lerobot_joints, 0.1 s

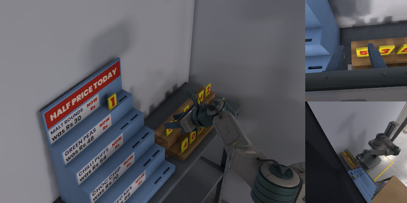R joints -75 75 -84 117 -50 -49 -72, 654 180 152, 79 10 -61, 13 -99 0, 46. Torso joints 533. Camera 1 970 1121, 52 -55 -65, -72 -69 0
{"j1.pos": -75.3, "j2.pos": 75.2, "j3.pos": -83.5, "j4.pos": 116.8, "j5.pos": -49.8, "j6.pos": -48.8, "j7.pos": -71.8, "grip.pos": 42, "t1.pos": 532.7}

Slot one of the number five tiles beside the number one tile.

{"j1.pos": -73.1, "j2.pos": 77.1, "j3.pos": -82.3, "j4.pos": 117.2, "j5.pos": -46.5, "j6.pos": -50.7, "j7.pos": -74.3, "grip.pos": 42, "t1.pos": 533.2}
